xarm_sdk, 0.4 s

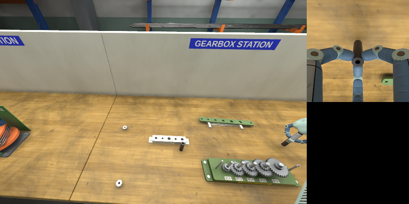R 444 -495 69, 0 0 -100, 49 87 0, 16, tips 0 -16 131, 14 8 131, -14 8 131. Base. Camera 59 214 646, 75 4 -66, 6 -100 0
arm.set_servo_cartesian([443.9, -494.9, 68.7, 179.8, -0.2, 150.9])
arm.set_gripper_position(95)
arm.move_thumb(0.0, -16.0, 131.5)
arm.move_index(13.8, 7.7, 131.4)
arm.move_middle(-13.8, 8.1, 131.4)
base.move(0.0, 0.0, 0.0)

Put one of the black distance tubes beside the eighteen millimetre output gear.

arm.set_servo_cartesian([387.9, -452.8, 131.9, 180.1, -0.4, 157.0])
arm.set_gripper_position(4)
arm.move_thumb(0.0, -9.0, 127.5)
arm.move_index(3.7, 2.7, 124.4)
arm.move_middle(-3.8, 2.0, 124.5)
base.move(-0.2, -0.1, 0.0)
